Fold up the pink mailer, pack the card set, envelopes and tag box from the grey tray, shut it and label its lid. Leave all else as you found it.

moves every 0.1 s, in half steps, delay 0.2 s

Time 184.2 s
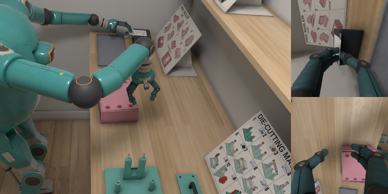C538 R520678476511599502403511478058t500462645i512537646m488537647e474627412 L499705673596526508474597498000t500506645i512494646m488494646e379676631

L462448497e450454520
L455448495e442452518
L446428496501502497500e434440517
L442434494e435440511
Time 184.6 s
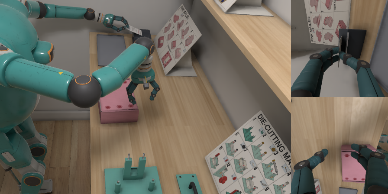C538 R520678476511599502403511478058t500462645i512537646m488537647e474627412 L491696672596527508473596498000t500505644i512494646m488494646e369668635

L465456495e459462504
L489482498e486488500
Le499504498
hold
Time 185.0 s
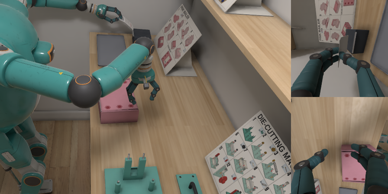C538 R520677476511599503403512478058t500462645i512537646m488537647e473627412 L481683671596526508474597498000t500505644i512494646m488494646e357656637

hold
hold
hold
B496500500
